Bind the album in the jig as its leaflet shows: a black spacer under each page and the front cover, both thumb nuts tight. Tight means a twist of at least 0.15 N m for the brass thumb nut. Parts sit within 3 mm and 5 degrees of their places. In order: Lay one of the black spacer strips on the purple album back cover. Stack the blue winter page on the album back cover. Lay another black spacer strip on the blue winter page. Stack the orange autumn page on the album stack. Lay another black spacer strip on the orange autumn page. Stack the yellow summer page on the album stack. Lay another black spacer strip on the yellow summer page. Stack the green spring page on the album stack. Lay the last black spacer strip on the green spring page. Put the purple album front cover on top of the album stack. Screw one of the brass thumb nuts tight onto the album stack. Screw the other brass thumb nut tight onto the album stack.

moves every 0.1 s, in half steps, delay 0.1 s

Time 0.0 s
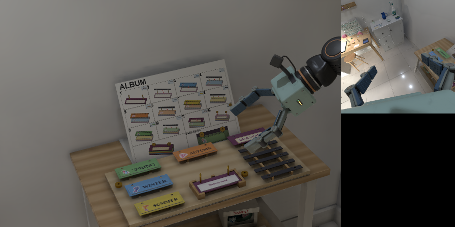C532 R536688526421561492486496599138e663621488

hold
B503501500
B512505500
B523511500
B534517500
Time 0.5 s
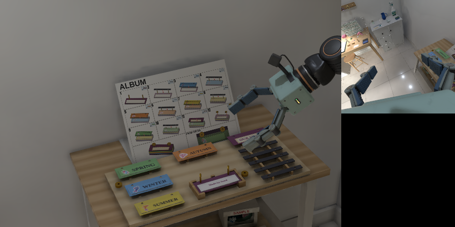C532 R532687529421560492486496599138e659621492

B543521499
B550523499
B555525499
B558527500
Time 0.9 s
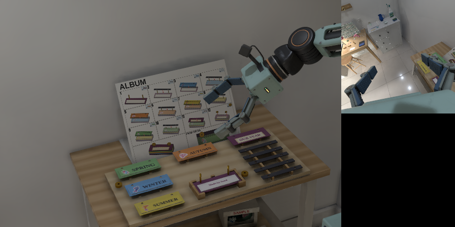C532 R515687546421560492487496599138e642621508

B557527500
B554525499
B549523499
B544521500
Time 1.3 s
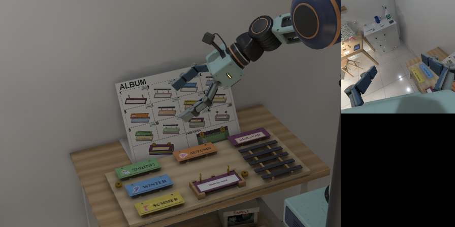C532 R494688566421561492487496599138e623621526

B535516500
B524511500
B512506500
hold
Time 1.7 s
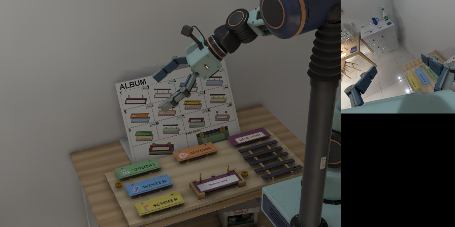C532 R486688573421561492487496599138e614621535

hold
hold
hold
hold
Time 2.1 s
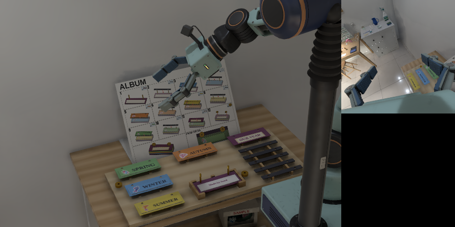C532 R487688572421561492487496599138e614621534

hold
R513512506500500500460
R526524514501498498460
R538534519499496497460
R544542523499496497460
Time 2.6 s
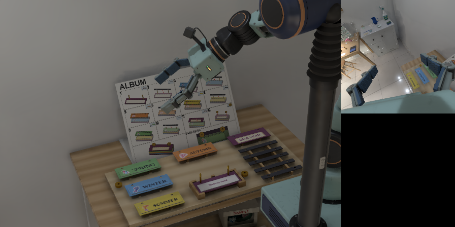C532 R491691575421561491486496599124e615621535

R557554529500496496460
R569564537502496494460
R572568539499494494460
R576572541500494493460
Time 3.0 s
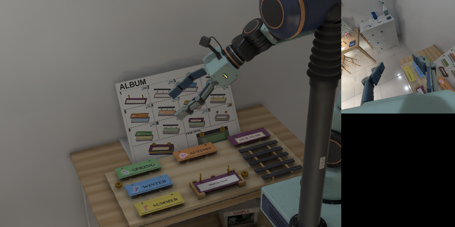C532 R504703581423563489482496598087e614620536

R576572541500494493460
R575570538502494494460
R572570539502494494470
R576572541500494493500
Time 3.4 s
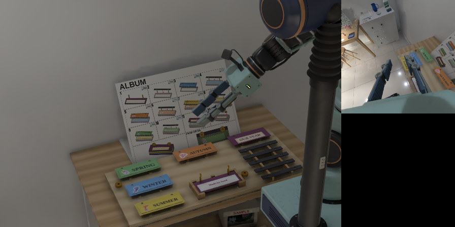C532 R520718590426566485477496597031e606619542

R576572541500494493500
R576572541500494493500
R577574539501494491500
R574574540501494491500
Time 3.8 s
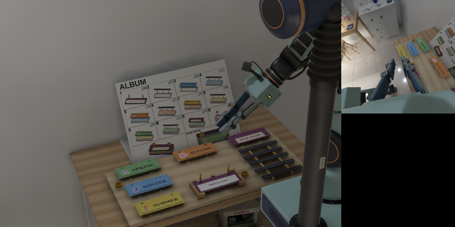C532 R537734599429569482473497596023e590620557

R576572541500494493500e427534600
R576572541500494493500e436544604
R576572541500494493500e454550606
R575572538502494494500e471556605
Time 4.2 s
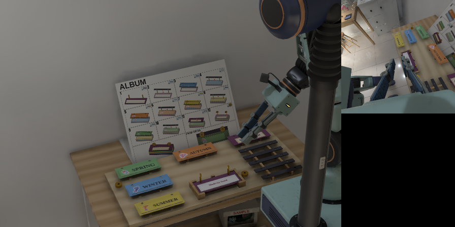C532 R555752609434572478468499595023e577629580

R575572538502494494500
R574570537502496494500
R571572538502496494500
R569576537500496496500
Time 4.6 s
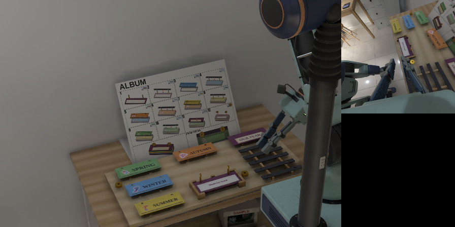C532 R569765616437574477464499593023e577644602

R559570530
R551562525502500497500e517560556
R534544517
R518526509
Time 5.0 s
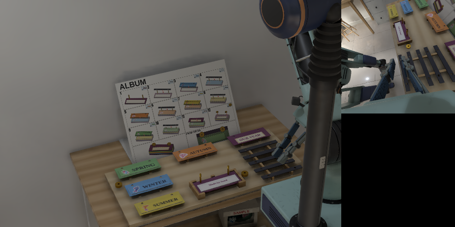C532 R582780623439575475463500593023e581657615

R508512505
hold
R501502503
hold
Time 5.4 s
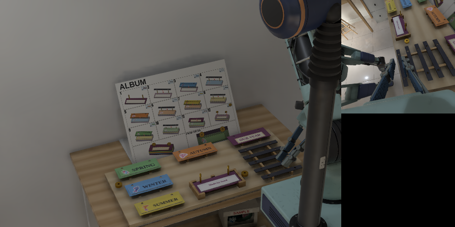C532 R583782624439576476463500593023e582658616

R500500500
hold
hold
hold
R500510500
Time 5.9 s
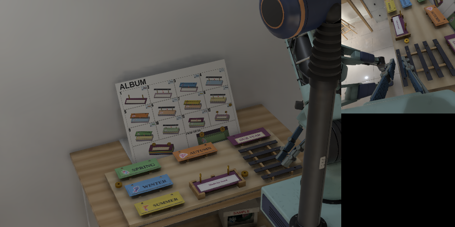C532 R583782624439576476463500593023e582658616

R499520502
R500532504
R501540506500498500500
R500534504
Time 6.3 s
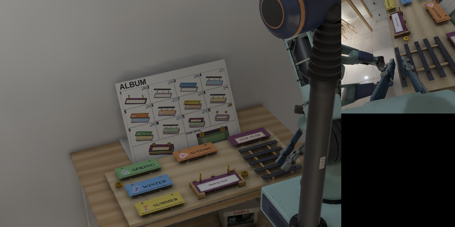C532 R583789624439576475462500593023e582663619

R499524502
R500512500
hold
hold
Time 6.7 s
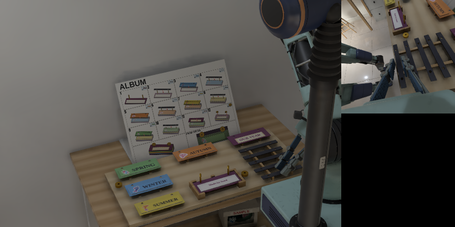C532 R583792625439576475462500593023e583666621

R500500500500500500477
hold
hold
hold
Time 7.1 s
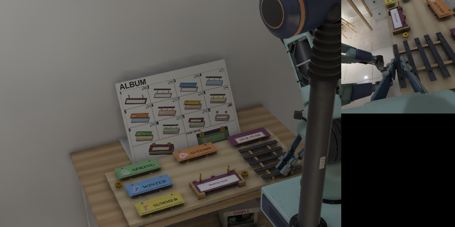C532 R583792625439576475462500593015e583666621

hold
hold
R500498500
R500488500
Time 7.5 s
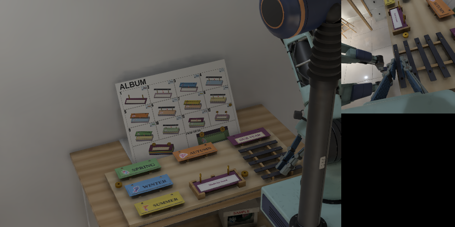C532 R583792625439576475462500593015e583666621

R500476500
R494456498
R482440498e479454466
R454446494
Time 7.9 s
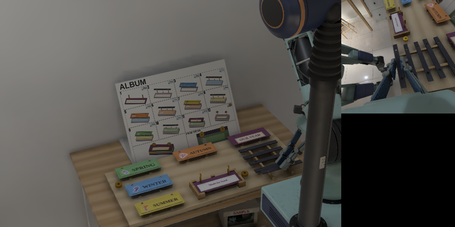C532 R580781624439576476463499593015e581658616

R421466490
R402484490
R398494490
R395498490e450486466
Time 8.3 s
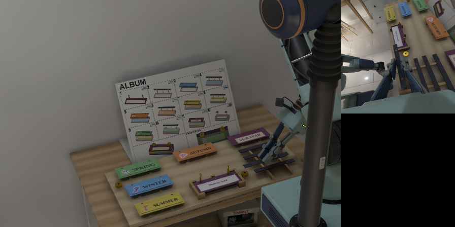C532 R562778622440576475462500593015e571651607

R395500490e450490466
R396500489e455490467
R400500489
R411502491
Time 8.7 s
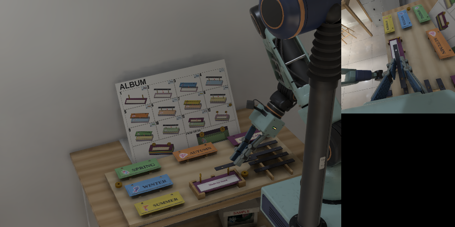C532 R540778620439576475462500593015e561649600

R423504491
R449506494
R473508497
R488506500
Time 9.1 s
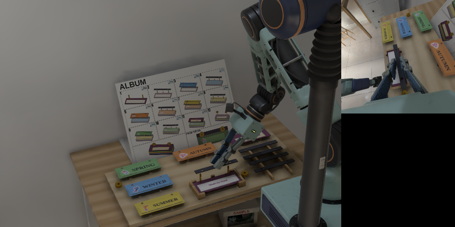C532 R528780618439575475462500593015e557649597

hold
hold
R500500500
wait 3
R500506500
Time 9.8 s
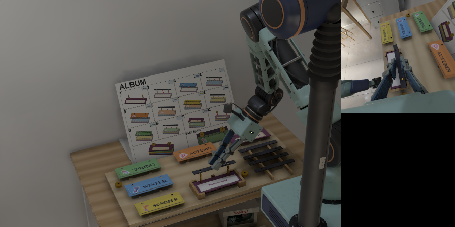C532 R527780618439575475462500593015e557650597

R501510498
R501512498
R501514498
R500522500
